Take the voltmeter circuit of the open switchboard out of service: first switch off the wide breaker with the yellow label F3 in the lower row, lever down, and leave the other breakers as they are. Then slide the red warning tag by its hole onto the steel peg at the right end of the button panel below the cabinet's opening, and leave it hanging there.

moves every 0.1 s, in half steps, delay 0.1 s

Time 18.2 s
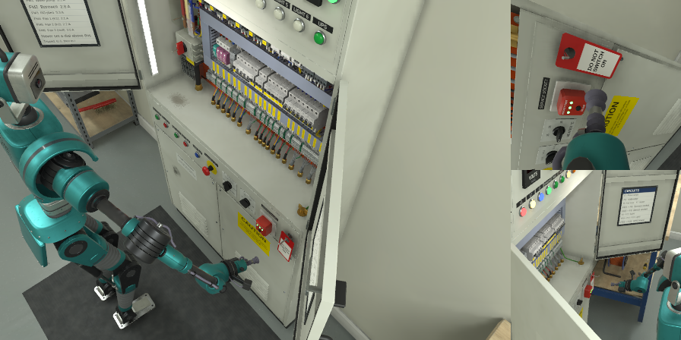C550 R505810413581533549508576435040e433735388

hold
hold
hold
hold
hold
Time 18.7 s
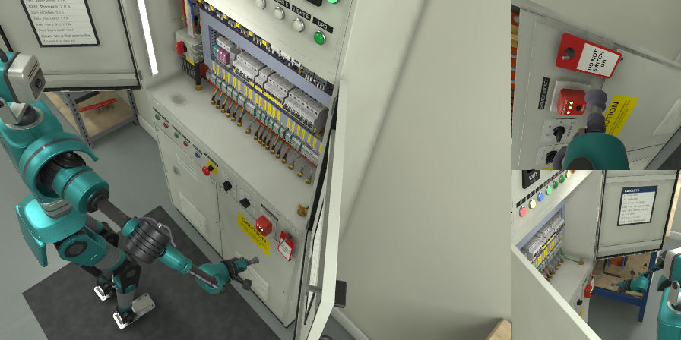C550 R505810413581533549508576435040e433735388

hold
hold
hold
hold
hold
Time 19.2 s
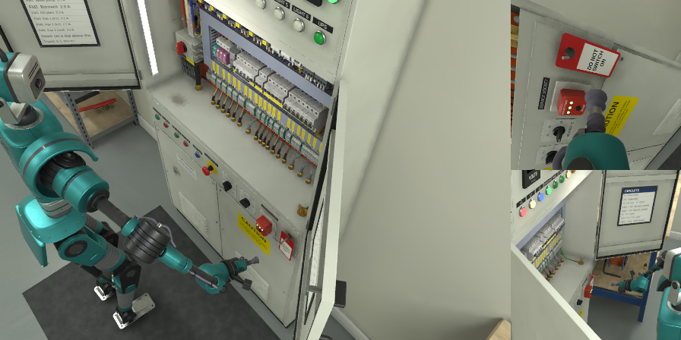C550 R505810413581533549508576435040e433735388

done
